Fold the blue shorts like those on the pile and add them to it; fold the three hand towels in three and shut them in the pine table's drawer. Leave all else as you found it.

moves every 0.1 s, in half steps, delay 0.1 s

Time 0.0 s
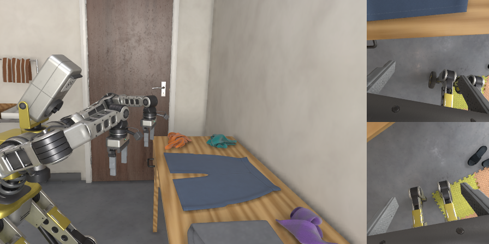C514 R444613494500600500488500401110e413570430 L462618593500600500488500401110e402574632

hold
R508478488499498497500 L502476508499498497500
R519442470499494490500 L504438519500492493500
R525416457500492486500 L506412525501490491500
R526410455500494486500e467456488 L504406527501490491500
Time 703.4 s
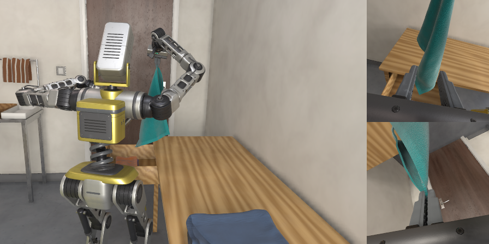C514 R463523663494577564401489504003e517524599 L406570655591537517518501402036e303566599

hold
hold
hold
hold
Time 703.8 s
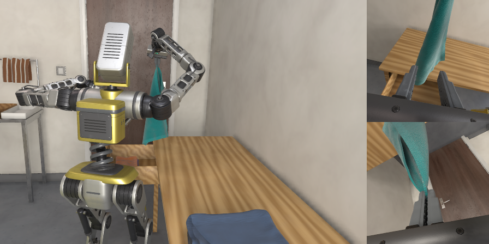C514 R463523663495577564401489504003e517524599 L406570655591537517518501402036e303566599

hold
hold
hold
B500500498
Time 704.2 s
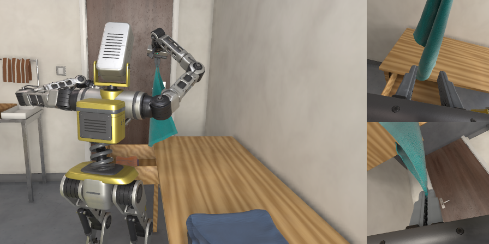C514 R463523663495577564401489504003e517524599 L406570655591537517518501402036e303566599

B500500493
B500500485
B500500477
Le500494500 B500500468
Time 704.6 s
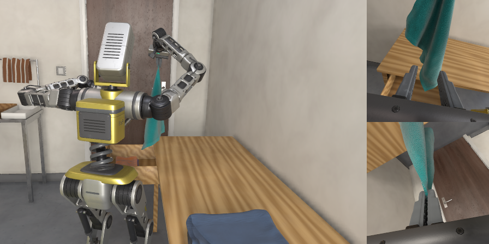C514 R468523661497577564401489508003e519524595 L410570656592537513514501401036e306566604

R503500499 B500500460
B500500453
L503500499 B500500446
B500500440
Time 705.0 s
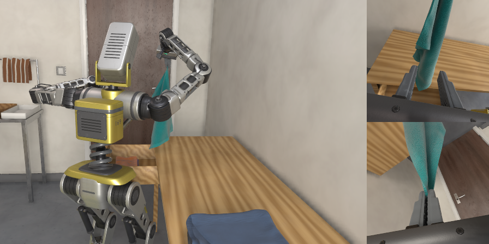C514 R487523652507577564404489524003e525524582 L429570656593537498498501400036e315565619

R501498498 B500500435
B500500430
B500500425
B500500422
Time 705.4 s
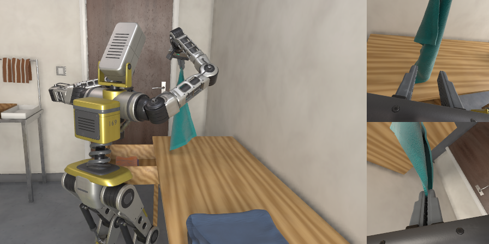C514 R506523638519577562410489542003e531524559 L450570653591537481479501402036e334565640

B500500420
B500500418
R501500498 B500500417
B500500417
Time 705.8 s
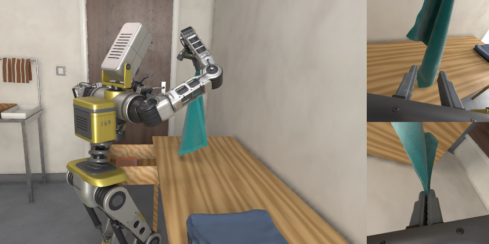C514 R527523615534577555423489562003e532524532 L476570643583537459456501410036e360565659

B500500418
L500500500 B500500420
B500500423
B500500427
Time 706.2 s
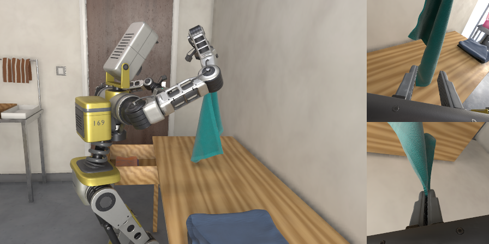C514 R542523584547577544442489581003e526524506 L501570625569537438433501426036e390566671

R499500502 B500500431
B500500436
B500500442
B500500449
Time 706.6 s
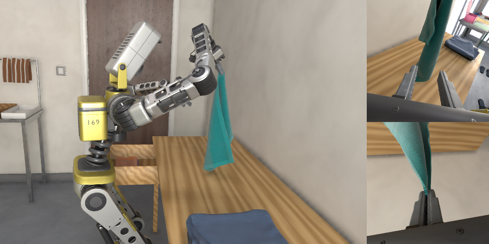C514 R548523561554576534458489590003e516524487 L514570609556537426421501439036e415566675

B500500456
L499500502 B500500463
B500500470
L499500502 B500500478
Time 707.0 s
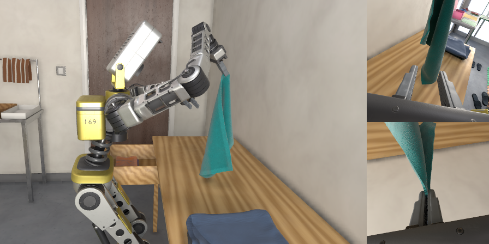C514 R549523549557577529467489594003e509524476 L520570600549537421415501447036e430565675

R501500503 B500500487
L499500502
hold
hold
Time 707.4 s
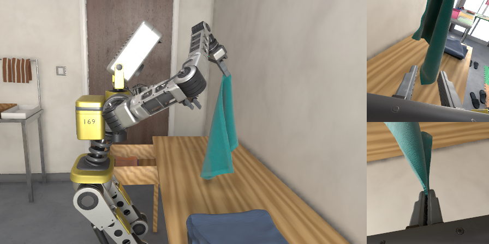C514 R549523546558577528469489595003e508524474 L521570598547537420414501449036e433565674

hold
hold
hold
hold
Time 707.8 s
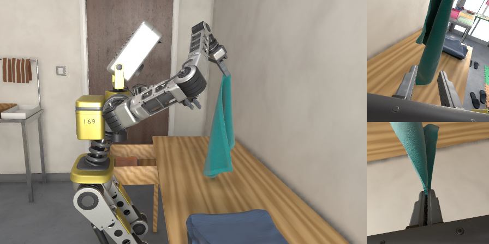C514 R549523546558577528469489595003e508524474 L521570598547537420414501449036e433565674

hold
hold
hold
hold
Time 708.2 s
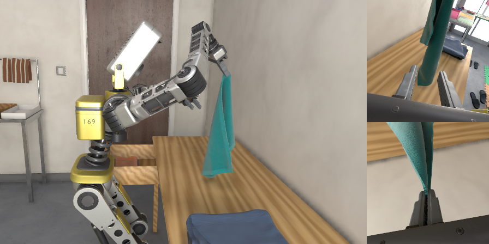C514 R549523546558577528469489595003e508524474 L521570598547537420414501449036e433565674

hold
hold
hold
hold
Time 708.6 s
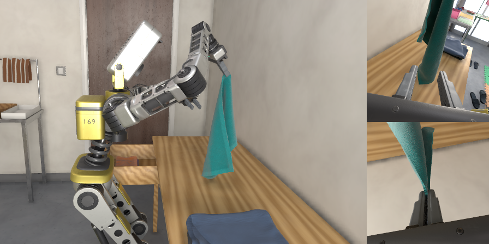C514 R549523546558577528469489595003e508524474 L521570598547537420414501449036e433565674

hold
hold
hold
hold
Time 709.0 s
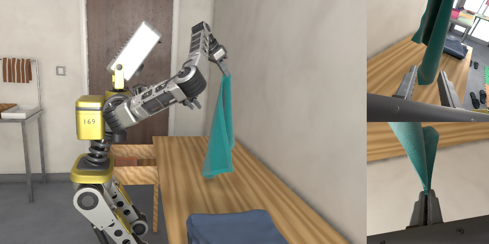C514 R549523546558577528469489595003e508524474 L521570598547537420414501449036e433565674

hold
hold
hold
hold
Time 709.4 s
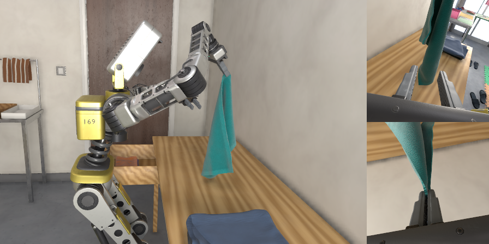C514 R549523546558577528469489595003e508524474 L521570598547537420414501449036e433565674

hold
hold
hold
hold
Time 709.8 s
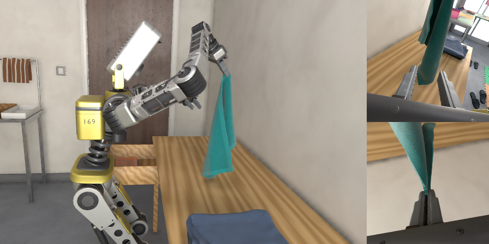C514 R549523546558577528469489595003e508524474 L521570598547537420414501449036e433565674

hold
hold
hold
hold
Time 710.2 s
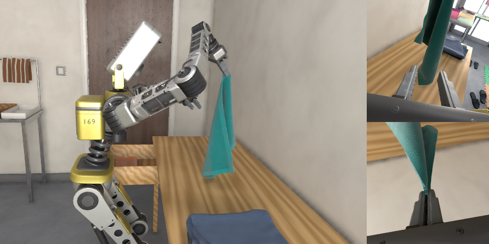C514 R549523546558577528469489595003e508524474 L521570598547537420414501449036e433565674

hold
hold
hold
hold
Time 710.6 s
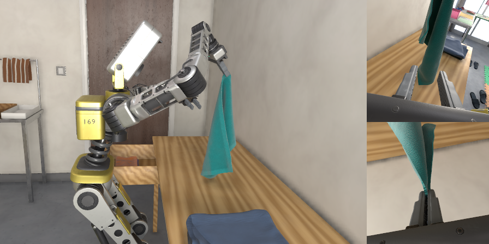C514 R549523546558577528469489595003e508524474 L521570598547537420414501449036e433565674

hold
hold
hold
hold
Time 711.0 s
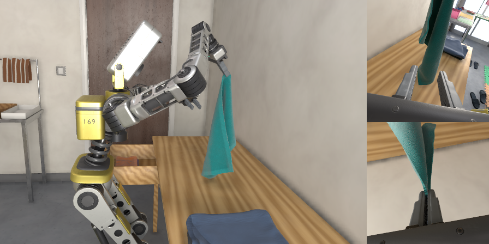C514 R549523546558577528469489595003e508524474 L521570598547537420414501449036e433565674

hold
hold
hold
hold
